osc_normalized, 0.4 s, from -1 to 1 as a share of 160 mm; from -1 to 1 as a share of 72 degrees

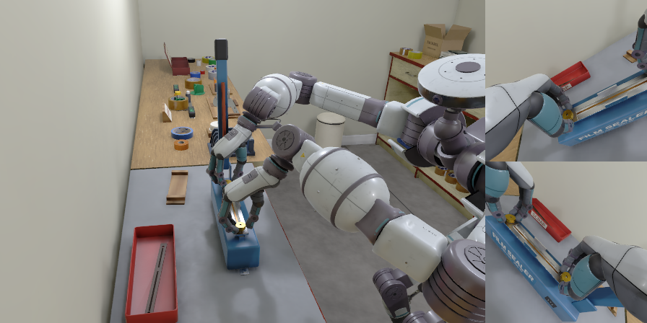R 788 -138 109, 0 0 -100, 95 31 0, 22, tips 21 37 153, 34 78 155, 9 80 155. L 791 94 108, 0 -2 -100, -100 -7 0, 21, tips 22 -38 153, 34 -79 155, 9 -79 155. Base. Camera 967 921 708, -18 -88 -45, -98 19 3

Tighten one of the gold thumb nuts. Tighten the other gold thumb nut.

[-0.004, -0.004, -0.004, -0.002, 0.007, -0.069, 0.96, 0.007, 0.030, -0.011, -0.005, -0.017, -0.010, -0.006, -0.029, -0.011, 0.002, -0.003, 0.001, 0.000, 0.000, -0.021, 0.99, 0.008, -0.086, -0.035, -0.010, 0.026, -0.016, 0.000, 0.053, -0.024, 0.000, 0.000, 0.000]
